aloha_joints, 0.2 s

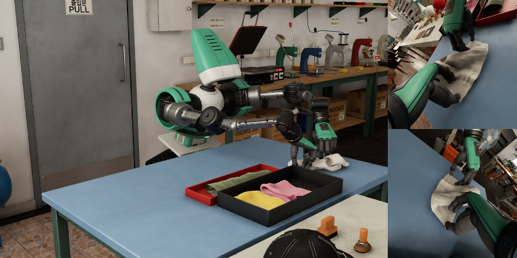R joints 104 4 -35 22 72 -90 -69, 722 -82 17, -1 1 -100, 15 99 1, 31, tips 15 24 124, 24 70 125, 6 70 125, -10 40 66, -21 39 60. L joints 119 32 -98 74 97 -52 4, 704 76 20, 0 -1 -100, -78 62 -1, 36, tips 15 -21 124, 23 -72 126, 6 -72 125, -10 -41 66, -21 -39 60. Torso joints 98. Base. Camera 1668 -1438 555, -73 64 -23, 66 75 -1
[2.084, 0.559, -1.712, 1.294, 1.692, -0.905, 0.068, 0.37, 0.015, -0.021, 0.124, 0.023, -0.072, 0.126, 0.006, -0.072, 0.125, -0.010, -0.041, 0.066, -0.021, -0.039, 0.060, 1.812, 0.065, -0.613, 0.384, 1.254, -1.565, -1.197, 0.32, 0.015, 0.024, 0.124, 0.024, 0.070, 0.125, 0.006, 0.070, 0.125, -0.010, 0.040, 0.066, -0.021, 0.039, 0.060, 0.098, 0.000, 0.000, 0.000]

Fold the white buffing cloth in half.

[2.083, 0.559, -1.712, 1.292, 1.692, -0.905, 0.067, 0.38, 0.015, -0.021, 0.124, 0.023, -0.072, 0.125, 0.006, -0.072, 0.125, -0.010, -0.041, 0.067, -0.021, -0.039, 0.060, 1.813, 0.065, -0.613, 0.383, 1.254, -1.565, -1.198, 0.32, 0.015, 0.025, 0.124, 0.024, 0.070, 0.125, 0.006, 0.070, 0.125, -0.010, 0.040, 0.067, -0.021, 0.039, 0.059, 0.098, 0.000, 0.000, 0.000]
